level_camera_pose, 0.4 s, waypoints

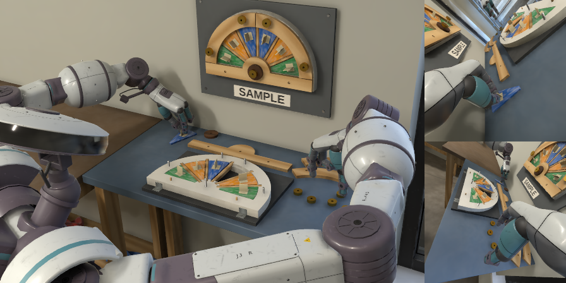R 263 804 1242, 0 100 1, -56 -1 83, 60, tips 21 3 154, 21 113 155, 9 54 93. L -146 884 1726, 26 96 15, -87 16 47, 0, tips 21 -50 153, 25 -67 155, 9 -54 90. Camera 1755, -2 48 88, 100 5 0
R566701560500600501444499583060t500500500i500500500m500500500 L463721681526596515413516547000t500500500i500500500m500500500

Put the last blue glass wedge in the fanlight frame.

R566701560500600501444499583059 L464717681525596515413515547000t501487495i502511496m500500494
